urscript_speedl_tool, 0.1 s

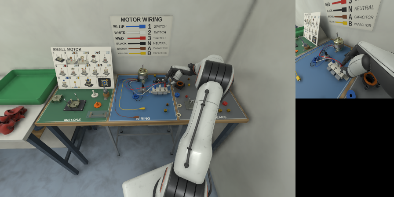R 136 645 756, -58 78 -24, -42 -4 91, 0, tips 21 52 176, 24 80 178, 9 64 89, -14 61 79, -31 60 72. Base. Camera 717, 0 73 68, 100 0 0

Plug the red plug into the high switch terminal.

speedl(in_tool([0.000, 0.000, 0.000, 0.00, 0.00, 0.00]), a=5)
rq_move(255)
set_thumb([0.001, -0.021, 0.010])
set_index([-0.003, 0.021, 0.010])
set_middle([0.000, 0.000, 0.000])
set_ring([0.000, 0.000, 0.000])
set_little([0.000, 0.000, 0.000])
set_base([0.000, 0.000, 0.00])
